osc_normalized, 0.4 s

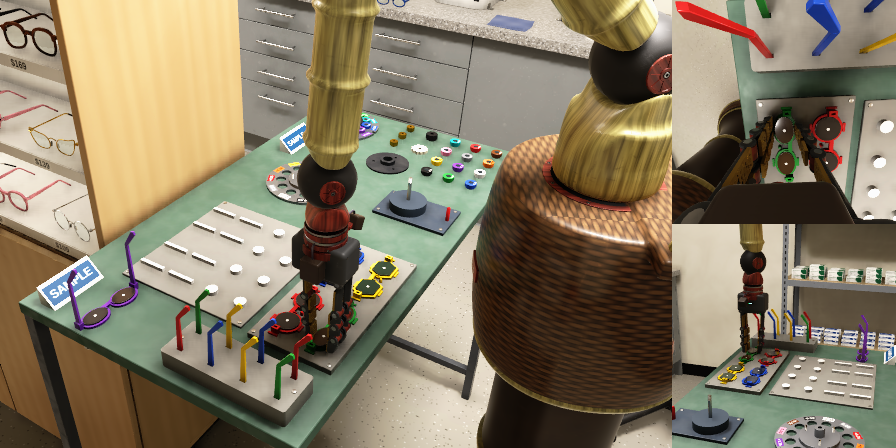R 446 135 25, -1 0 -100, 91 -42 -1, 35. Base. Camera 378 920 754, 6 -83 -55, -100 -9 3

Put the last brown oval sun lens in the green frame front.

[-0.008, -0.007, 0.045, 0.000, 0.000, 0.000, 0.46, 0.000, 0.000, 0.000]
